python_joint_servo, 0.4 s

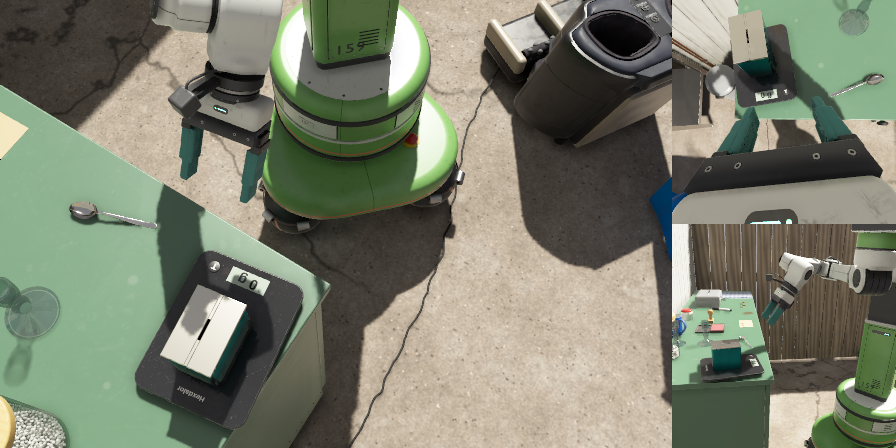R joints 138 87 -82 139 -107 70 39, 509 -321 175, 46 -33 -82, -58 -81 0, 75. Torso joints 390. Camera 927 -261 917, -40 9 -91, 22 98 0
arm.servo_j([2.414, 1.523, -1.432, 2.429, -1.869, 1.217, 0.682])
arm.gripper.move(0.075)
torso.move(0.390)

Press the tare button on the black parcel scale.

arm.servo_j([2.433, 1.540, -1.398, 2.441, -1.828, 1.223, 0.676])
arm.gripper.move(0.094)
